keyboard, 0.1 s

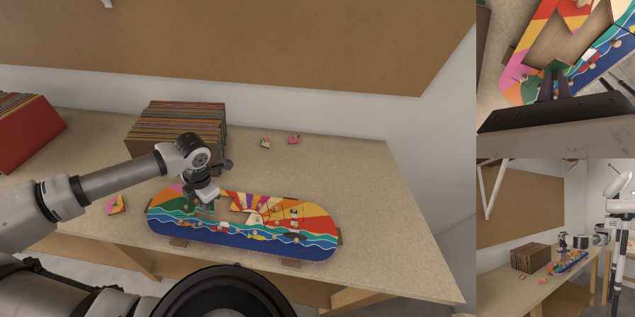R -101 528 306, -1 100 0, 69 1 -72, 10. Base. Head -10 47. Camera 594, 0 73 68, 100 0 0

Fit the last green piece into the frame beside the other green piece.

> a1 f2 x10
